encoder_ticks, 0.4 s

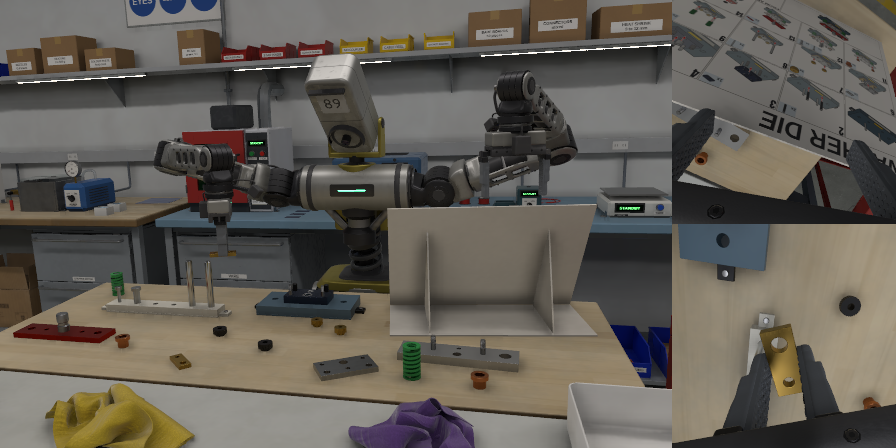R joints 126 56 -112 113 -69 91 -59, 389 -241 168, 0 0 -100, 93 38 0, 23. L joints 162 70 -130 99 -64 115 -134, 336 395 294, 0 0 -100, -33 95 0, 110. Torso joints 391. Base. Camera 1572 344 467, -95 -25 -19, -25 97 -4
3479,2687,779,3333,1262,3084,1378,23,3889,2843,572,3179,1321,3359,526,110,391,0,0,2048

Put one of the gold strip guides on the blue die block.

3460,2598,852,3463,1303,3038,1130,0,3889,2842,572,3178,1322,3360,526,110,391,0,0,2048
